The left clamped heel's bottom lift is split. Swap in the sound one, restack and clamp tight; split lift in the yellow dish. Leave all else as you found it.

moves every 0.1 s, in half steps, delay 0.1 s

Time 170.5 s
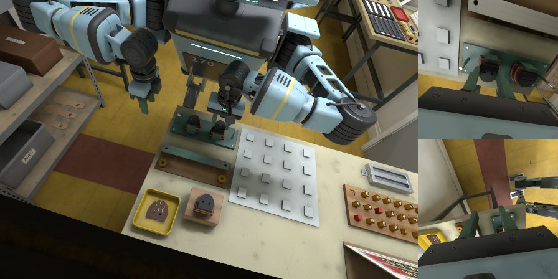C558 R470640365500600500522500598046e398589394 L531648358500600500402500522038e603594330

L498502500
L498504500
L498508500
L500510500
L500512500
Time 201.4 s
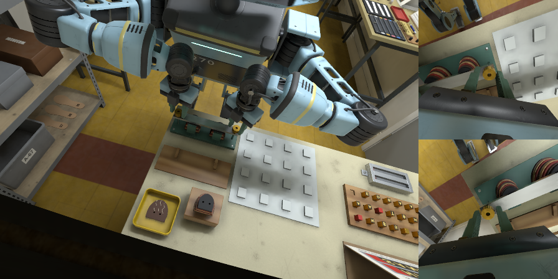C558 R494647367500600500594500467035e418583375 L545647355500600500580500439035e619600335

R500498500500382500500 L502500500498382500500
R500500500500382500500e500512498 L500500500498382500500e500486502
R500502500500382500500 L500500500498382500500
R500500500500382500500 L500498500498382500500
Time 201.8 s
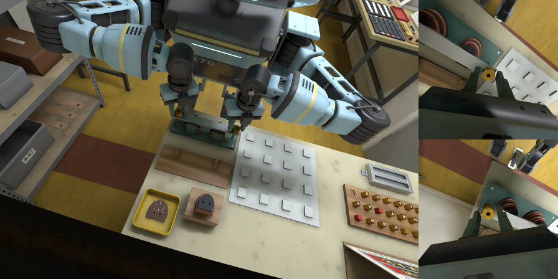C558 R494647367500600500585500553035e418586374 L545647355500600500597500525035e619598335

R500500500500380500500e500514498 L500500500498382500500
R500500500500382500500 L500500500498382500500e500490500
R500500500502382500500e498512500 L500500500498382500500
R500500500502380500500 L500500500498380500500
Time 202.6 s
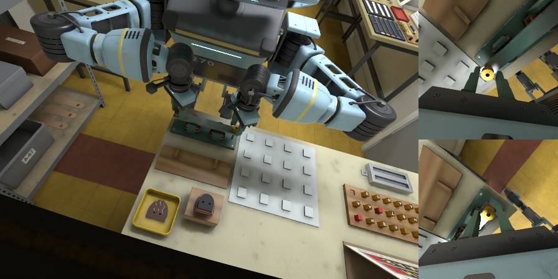C558 R494647367500600500430500572035e417592374 L545647355500600500455500590035e619594335

R500500500502380500500e502510498 L500500500498382500500
R500500500500380500500 L500500500498380500500
R500500500500382500500 L500500500498382500500e502486502
R500500500500382500500 L500500500498382500500
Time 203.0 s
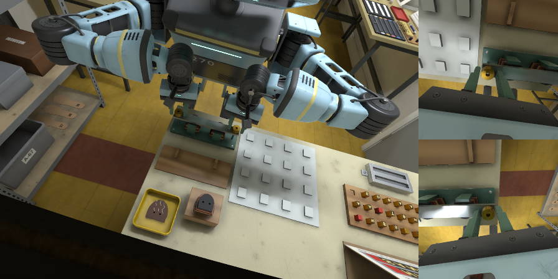C558 R494647367500600500400500490035e417595373 L545647355500600500402500521035e619592335

R500500500500382500500 L500500500498382500500
R500502500500388500481e498506500 L500500500498388500481e502488504
R500500500500426500500 L500500500498426500500
R498500500500472500500 L500500500498472500500
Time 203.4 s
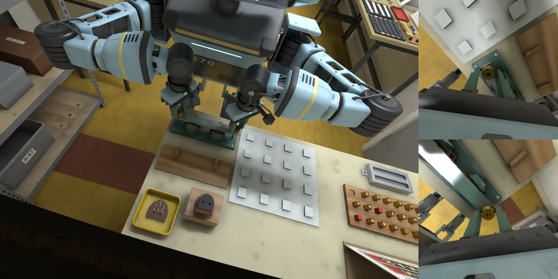C558 R495647367500600500443500418026e418597373 L545647355500600500421501439035e619589336

L500500500
L500500500500500500500
hold
hold
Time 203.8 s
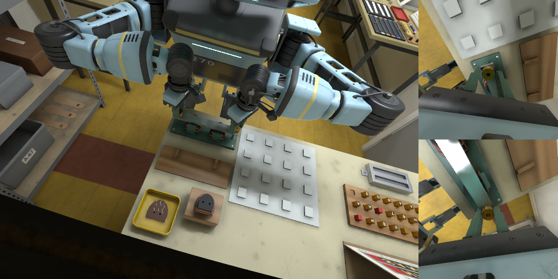C558 R495647367500600500454500411026e417597373 L545647355500600500429500430031e619589336

hold
R498500500500506502500 L500500500500506500500
R498500500500546502500 L500500500502544500500
R498500500500592502500 L500500500502590500500
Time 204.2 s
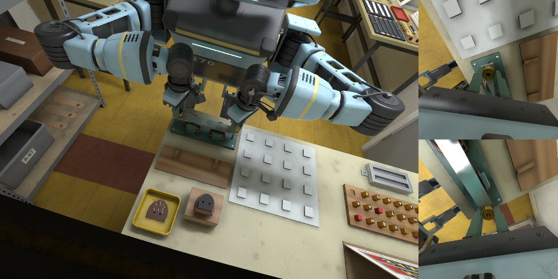C558 R495647367500600500453500412026e418597373 L545647355500600500428500431026e619589336

R498500500500614500500e500488502 L500500500502612500500e500508496
R498500500500618502500 L498500500502618500500
R498500500500618502500 L498500500502620500500
R500500500500620502500e498484502 L498500500502620500500e498508496
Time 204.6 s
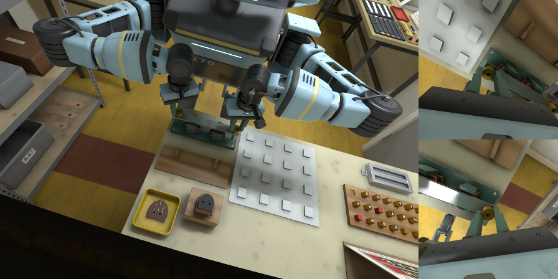C558 R494647367500600500405500469026e417596373 L545647355500600500400500500026e620591336

R500500500500620502500 L498500500502618498500
R500500500500618502500 L498500500502618500500
R500500500500616502500e502484500 L496500500502618500500
R500500500500618502500 L496500500502618500500e494504498
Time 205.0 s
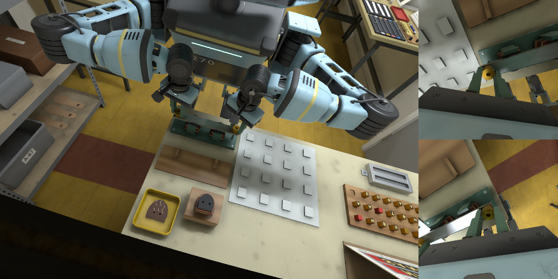C558 R494647367500600500417500556026e417593374 L545647355500600500438500578026e620594335

R500500500500620500500 L496500500502620500500
R500500500500620500500 L496500502504620500500
R500500498500618500500 L496500502504620500500
R500500498500618500500e500484504 L496500502504618500500e496506498
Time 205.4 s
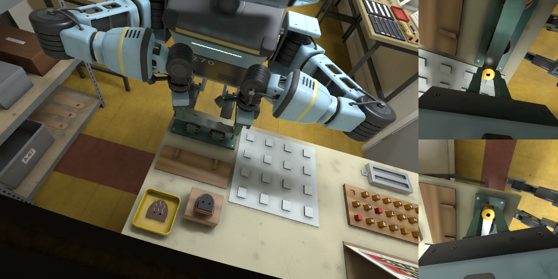C558 R494647367500600500491500600026e417590374 L545647354501600500522500598025e619595335

R500500498500620500500 L496500502504620500500
R500500498500618502500 L496500502504618500500
R500500498500618502500e502480502 L496500502504618500500
R500500498498620500500 L498500502504620500500e498506500
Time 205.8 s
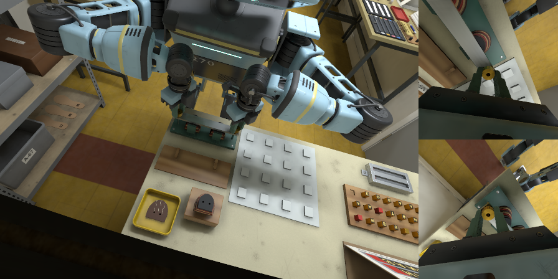C558 R494647367500600501571500570026e418588374 L545647354500600499589500545025e619598335

R500500498498620500500 L498500502504620500500
R500500498498620502500 L498500502504620500500
R500500496500620502500 L498500502504620500500
R500500496500618502500 L498500502502618500500e498506498
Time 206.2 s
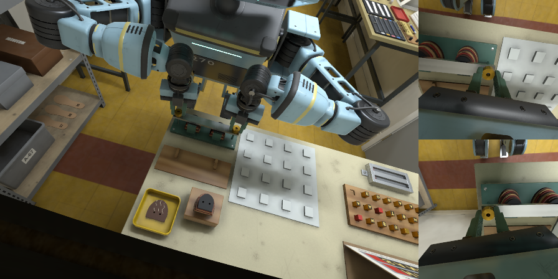C558 R494647367500600500599500487026e418583375 L545647354500600500591500458025e619600335

R498500496498618502500e502478504 L498500502502618500500
R498500498498614502500 L498500502502614500500
R498498498500574502500 L498500502502574500500
R498498498500526500500 L498500502502528500500
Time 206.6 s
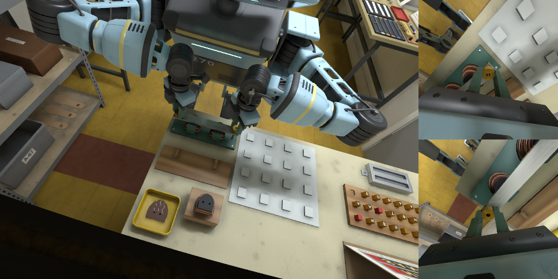C558 R495648367500600500554500416026e419580376 L545647354500600499526499403025e619601334

hold
hold
R498498498500500500510 L498500502502498500510
hold
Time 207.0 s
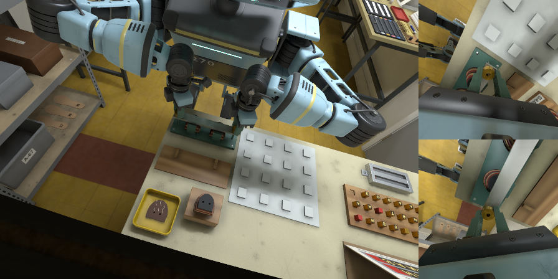C558 R495648367500600500543500410026e419580376 L545647354500600499513499401025e619602334

hold
hold
R502500500500494500500 L500500500500494500500
R500500500500454500500 L500500500500456500500
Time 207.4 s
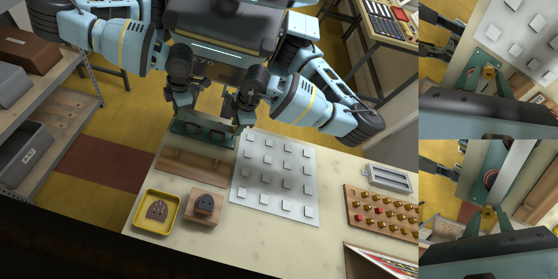C558 R494647367500600500543500410036e419580376 L545647355500600500514500401035e619602334

R500502500500410500500 L500500500498410500500e504492500
R500502500500388500500 L500502500498386500500
R500500500500382500500e500512496 L500500500498382500500e502488500
R500498500500380500500 L500500500498382500500
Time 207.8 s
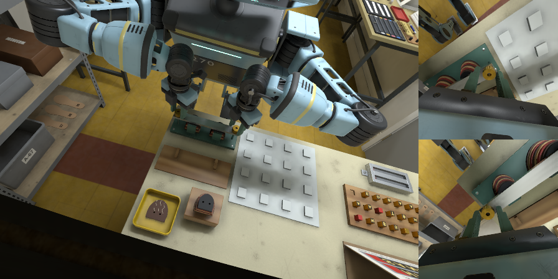C558 R494647367500600500584500446036e418583375 L545647355500600500564500423035e619601334

R500500500500382500500 L500500500498382500500
R500502500500382500500e498516496 L500502500498382500500e504492500
R500500500500382498500 L500500500498382500500
R500500500500382500500 L500498500498382500500e502490500
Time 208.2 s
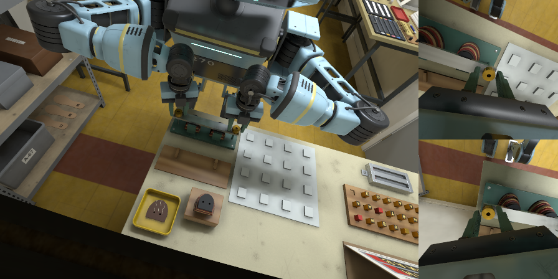C558 R494647367500600500594500533036e418586375 L545647355500600500600500502035e619599335

R500500500500382500500e500510498 L500500500498382500500
R500498500500382500500 L500500498498382500500
R500500500500382500500 L500500500498382500500
R500502502502382500500e500514498 L500502500498382500500e502492500
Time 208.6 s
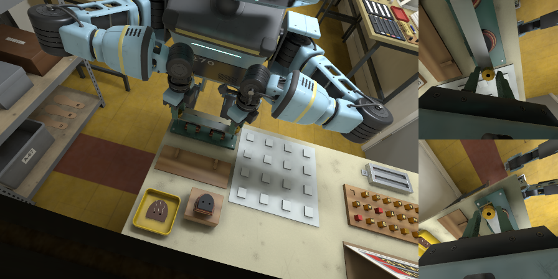C558 R494647367500600500534500594036e418589374 L545647355500600500561500579035e619597335

R500500500502382500500 L500500500498380500500
R500498500500382500500 L500500500498380500500e502490500
R500500500500382498500e500510500 L500500500498382500500
R500500500500380500500 L500500500498382500500
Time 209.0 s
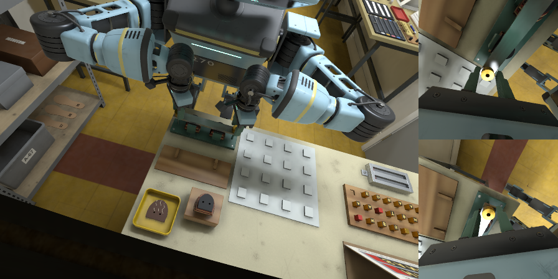C558 R494647367500600500448500586036e418592374 L545647355500600500476500597035e619595335

R500500500500382500500 L500498500498382502500
R500502502502382500500e502512498 L502502500498382502500
R500500500500380500500 L500500500498382500500e502486500
R500498498500380500500 L500500500498382500500
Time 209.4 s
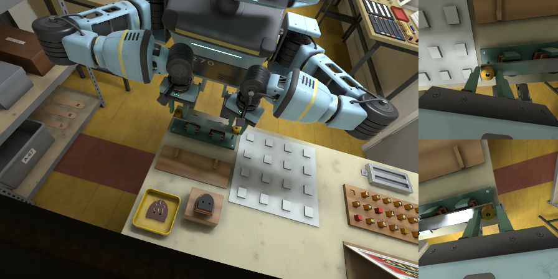C558 R494647367500600500401500513036e418594373 L545647355500600500410500543035e620593335

R500500500500382500500e498506500 L500500500498380500500
R500500500500382500500 L500500500498382500500
R500500500502388500480 L500500500498388500481
R500502500502426500500 L500502500500426502500
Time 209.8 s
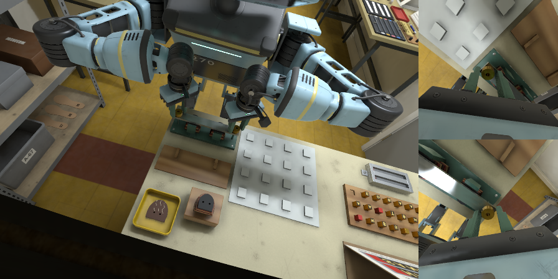C558 R494647367500600499428500431036e418596373 L545647355500600500410500457035e619590336

R500500500500472500500 L500500500500472502500
hold
R500500500500506500500 L500500500500506500500
R500498500500544500500 L500498500500542500500
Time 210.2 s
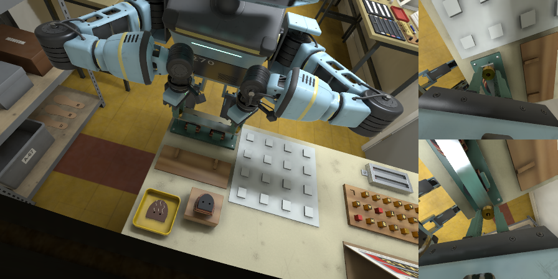C558 R494647367500600500455500411025e418598373 L545647355500600500429500429025e620590336

R500496498500586500500e498486502 L500496500500586500500e498498502
R500494498498606500500 L500496500502606500500
R500494498498610502500 L500494500502610500500
R500492498500610502500e500486500 L498494500502610500500
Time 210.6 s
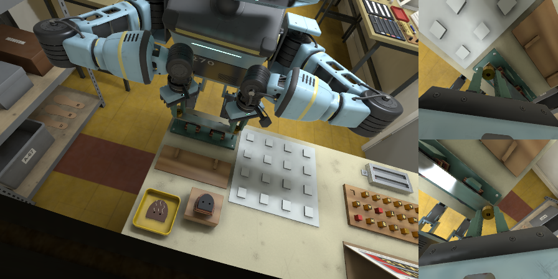C558 R494647367500600500416500446025e417596373 L545647355500600500403500474025e620591336

R500492500500608500500e502482502 L498494500502608498500
R500492498498606500500e502482502 L498494500502604498500
R500492498498604500500e502482502 L498494500502604500500
R500492498498604500500e502484502 L496494500502606500500
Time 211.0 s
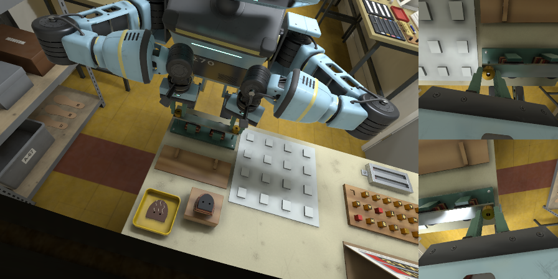C558 R494647367500600501403500524025e417594374 L545647355500600500415500553025e620593335

R500492498498606502500e502482500 L496494500502606500500
R500492498498606502500e502480502 L496494500502606500500e498502498
R500492498498604500500e500482502 L496494500502604500500
R500492498498606500500e500484502 L496494500502606502500
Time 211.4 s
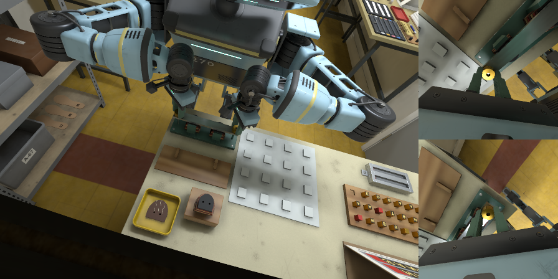C558 R494647367500600500449500586025e418591374 L545647355501600500478500597025e619595335

R500494498500606500500e502486502 L496494502502606502500
R500492498500606500500 L496494502502606500500
R500492498498606500500 L496494502504606500500
R500492498498606500500e502476504 L496494502504606500500
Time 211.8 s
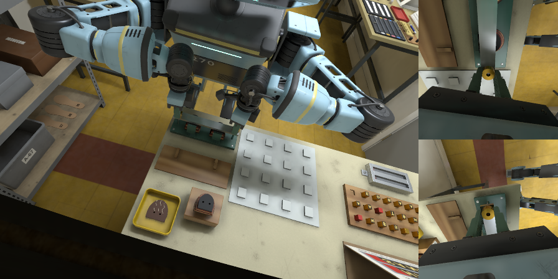C558 R494647367500600500525500597025e418589374 L545647354500600499553500585025e619597335

R500492498498602500500 L496494502504602500500
R500492498500568500500 L496494504502568500500
L496494504502526500500
R500492498498504500500
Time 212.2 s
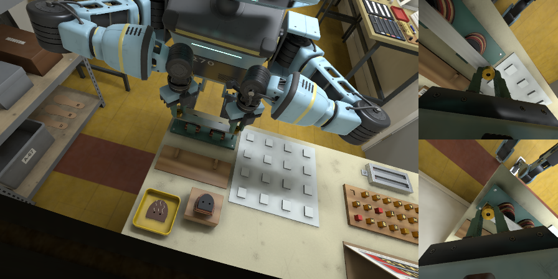C558 R494647367500600501580499560025e418586375 L545647354500600499594500533025e619599335

hold
hold
R500492498498546500500 L496494504502548500500e498498498
R500494498498594500500 L496494504504594500500
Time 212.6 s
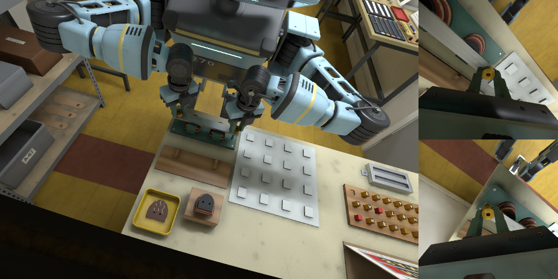C558 R494647367500600500583500555025e418586375 L545647354500600499596500527025e619599335

R500494498498612502500e504476504 L496494504504612500500e498502500
R500494498498612502500 L498494504504612500500
R500494498500612500500 L498494504502612500500
R500494498500608500500e504480504 L498494504502610498500
